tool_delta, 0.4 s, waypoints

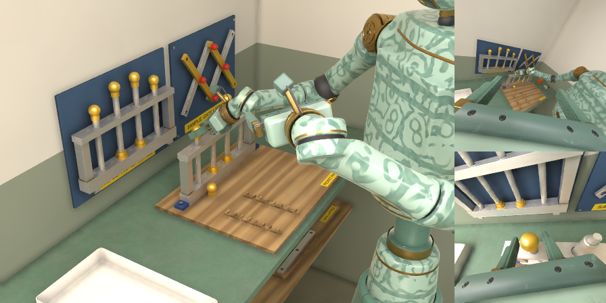R -100 811 1562, -77 60 24, 31 2 95, 46. L 98 436 931, -20 19 96, 95 -20 24, 110. Base. Camera 1057, 0 49 87, 100 0 0

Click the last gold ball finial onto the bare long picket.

R502500498500499500506 L501499501 B500500500
